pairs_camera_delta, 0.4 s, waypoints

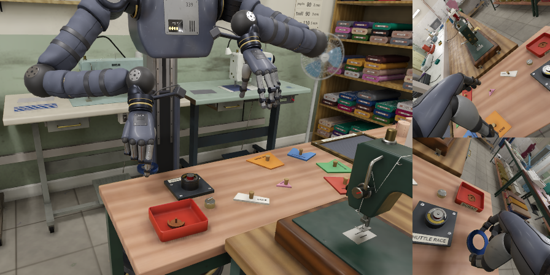R -149 72 809, -4 93 37, 13 37 -92, 32, tips 15 14 124, 15 77 125, 6 44 65, -10 41 58, -22 41 52. L 132 -108 898, -4 93 37, -44 -34 83, 96, tips 15 12 123, 21 -106 124, 4 -106 125, -13 -107 122, -28 -104 102. Camera 434, 4 -93 -36

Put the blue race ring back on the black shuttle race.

R: position x=+57 y=-3 z=+1 rotation rx=+0.7 ry=-15.4 rz=-5.7 grip=-15 thumb thumb_x=+1 thumb_y=+7 thumb_z=+0 index index_x=+1 index_y=-7 index_z=-1 middle middle_x=+0 middle_y=+0 middle_z=+0 ring ring_x=+0 ring_y=+0 ring_z=+0 little little_x=+0 little_y=+0 little_z=+0 | L: position x=+0 y=+0 z=+0
